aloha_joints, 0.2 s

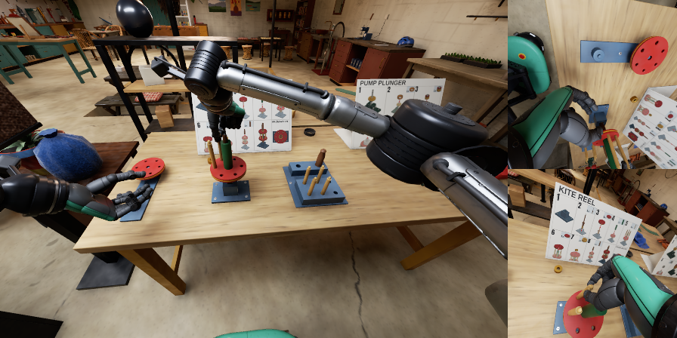R joints 101 13 -79 87 51 -93 95, 592 49 992, 8 19 -98, 92 -39 0, 1, tips 16 34 124, 17 57 126, 7 45 63, -10 43 56, -22 42 51. L joints 36 101 -39 130 -72 31 -25, 478 239 932, 67 -73 -14, 9 -10 99, 32, tips 16 -24 124, 24 -70 126, 6 -71 125, -10 -40 66, -22 -39 59. Torso joints 196. Base. Head -5 32. Camera 170 -8 1248, 73 -7 -68, -9 -100 2
[0.632, 1.763, -0.674, 2.268, -1.263, 0.537, -0.436, 0.33, 0.016, -0.024, 0.124, 0.024, -0.070, 0.126, 0.006, -0.071, 0.125, -0.010, -0.040, 0.066, -0.022, -0.039, 0.059, 1.758, 0.231, -1.373, 1.511, 0.894, -1.630, 1.662, 0.01, 0.016, 0.034, 0.124, 0.017, 0.057, 0.126, 0.007, 0.045, 0.063, -0.010, 0.043, 0.056, -0.022, 0.042, 0.051, 0.196, 0.000, 0.000, 0.000, -0.087, 0.560]

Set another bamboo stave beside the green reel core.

[0.632, 1.763, -0.674, 2.268, -1.263, 0.536, -0.436, 0.33, 0.016, -0.024, 0.124, 0.024, -0.070, 0.126, 0.006, -0.070, 0.125, -0.010, -0.040, 0.065, -0.022, -0.039, 0.059, 1.757, 0.230, -1.374, 1.511, 0.893, -1.630, 1.662, 0.00, 0.016, 0.035, 0.124, 0.017, 0.056, 0.125, 0.007, 0.045, 0.063, -0.011, 0.042, 0.056, -0.022, 0.042, 0.051, 0.196, 0.000, 0.000, 0.000, -0.084, 0.558]
